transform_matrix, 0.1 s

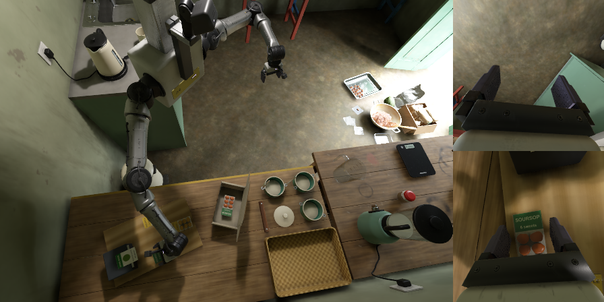R 504 -715 39, -30 -58 -76, -89 45 0, 71. L 374 425 167, 6 -1 -100, -53 -85 -3, 94. Base. Camera 679 -490 1192, -20 32 -93, 80 60 4
right matrix: -0.341 -0.892 -0.296 0.504 -0.681 0.451 -0.577 -0.715 0.649 0.005 -0.761 0.039; gripper: 0.071
left matrix: 0.844 -0.534 0.061 0.374 -0.534 -0.845 -0.009 0.425 0.056 -0.025 -0.998 0.167; gripper: 0.094
base: 0.000 0.000 0.000

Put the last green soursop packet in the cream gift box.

right matrix: -0.340 -0.894 -0.292 0.504 -0.682 0.448 -0.578 -0.716 0.648 0.002 -0.762 0.033; gripper: 0.070
left matrix: 0.844 -0.534 0.060 0.374 -0.534 -0.845 -0.009 0.425 0.056 -0.025 -0.998 0.167
